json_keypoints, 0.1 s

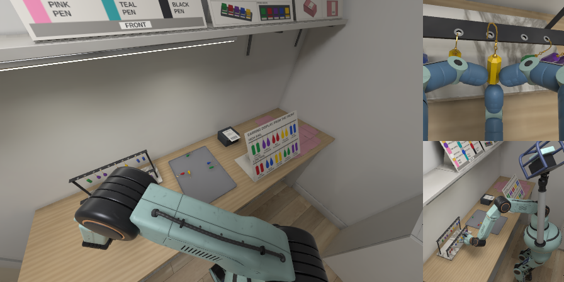R 545 342 72, 83 -28 -47, -39 -91 -15, 11, tips 0 -14 132, 12 8 132, -10 6 131. Base. Camera 42 167 739, 61 -38 -70, -53 -85 0
{"arm": {"points": [445.2, 376.0, 128.8, 551.5, 356.2, 74.4, 539.3, 328.0, 69.8], "thumb": [0.0, -14.5, 132.4], "index": [11.7, 7.7, 132.3], "middle": [-10.2, 6.4, 131.1]}, "base": [0.0, 0.0, 0.000]}

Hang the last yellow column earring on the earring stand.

{"arm": {"points": [447.8, 375.0, 127.4, 553.7, 354.5, 73.1, 543.0, 329.3, 68.8], "thumb": [0.0, -12.9, 131.6], "index": [9.7, 4.7, 130.6], "middle": [-10.1, 6.4, 131.2]}, "base": [0.1, 0.1, 0.000]}
